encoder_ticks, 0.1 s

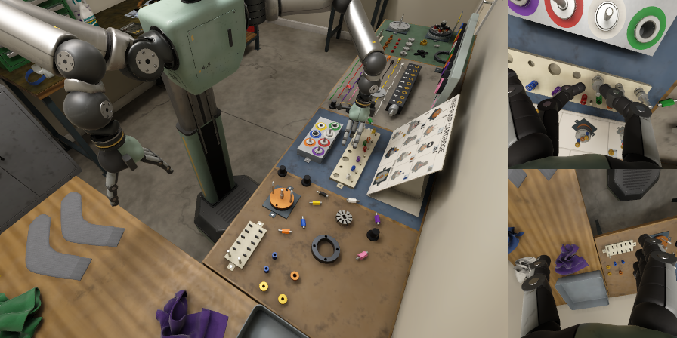R joints 17 131 -13 130 -68 34 36, 325 -456 1267, 0 0 -100, 0 100 0, 126, tips 0 -75 145, 23 74 147, 0 74 147, -23 74 147. L joints 94 52 -120 90 -60 5 58, 534 354 974, 0 -6 -100, -34 94 -6, 20, tips 0 20 145, 23 -103 129, 0 -18 147, -23 -103 129. Torso joints 896. Base. Camera 822 -515 1789, -46 42 -78, 73 68 -6
2240,3540,1903,3523,1274,2439,2453,126,0,-75,145,23,74,147,0,74,147,-23,74,147,3117,2640,680,3073,1360,2103,2710,20,0,20,145,23,-103,129,0,-18,147,-23,-103,129,896,0,0,2048

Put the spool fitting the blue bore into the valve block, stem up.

2241,3541,1902,3523,1273,2439,2452,126,0,-75,145,23,74,147,0,74,147,-23,74,147,3114,2628,678,3024,1363,2114,2678,21,0,20,145,23,-103,129,0,-18,147,-23,-102,129,896,0,0,2048
